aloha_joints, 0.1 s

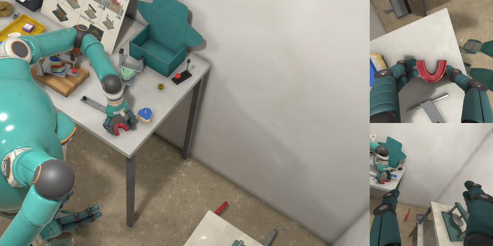R joints 168 65 74 144 -132 -115 -132, 155 -370 347, 90 42 -9, 40 -76 52, 126, tips 0 -75 146, 12 74 147, -12 74 147. L joints 63 45 -58 122 -113 87 -83, 367 63 18, 7 -20 -98, -97 -24 -2, 53, tips 0 35 145, 12 -36 147, -12 -34 146. Torso joints 474. Base. Camera 143 -971 1629, 25 51 -83, 95 -31 10
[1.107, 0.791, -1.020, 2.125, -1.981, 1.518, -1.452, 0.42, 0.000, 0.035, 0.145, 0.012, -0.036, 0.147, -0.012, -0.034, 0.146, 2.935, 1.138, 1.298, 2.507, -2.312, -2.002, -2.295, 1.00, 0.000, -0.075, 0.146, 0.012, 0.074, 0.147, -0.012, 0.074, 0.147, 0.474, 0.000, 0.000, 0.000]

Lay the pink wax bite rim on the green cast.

[1.114, 0.794, -1.011, 2.129, -1.962, 1.525, -1.449, 0.29, 0.000, 0.027, 0.144, 0.012, -0.025, 0.146, -0.012, -0.029, 0.146, 2.935, 1.138, 1.297, 2.507, -2.312, -2.003, -2.295, 1.00, 0.000, -0.075, 0.146, 0.012, 0.074, 0.147, -0.012, 0.074, 0.147, 0.473, 0.000, 0.000, 0.000]
